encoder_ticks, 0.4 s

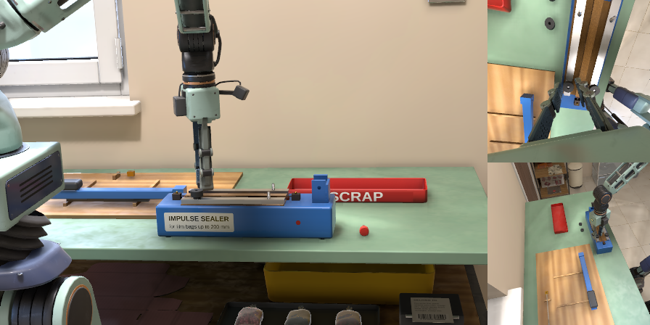R joints 75 54 54 108 -57 51 -103, 417 -264 103, 0 0 -100, -92 -39 0, 33. Torso joints 417. Base. Camera -1110 -613 504, 96 17 -23, 16 -99 -5
2901,2658,2668,3282,1396,2629,873,33,417,0,0,2048

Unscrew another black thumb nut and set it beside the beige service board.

2841,2597,2569,3287,1495,2557,1392,30,417,0,0,2048
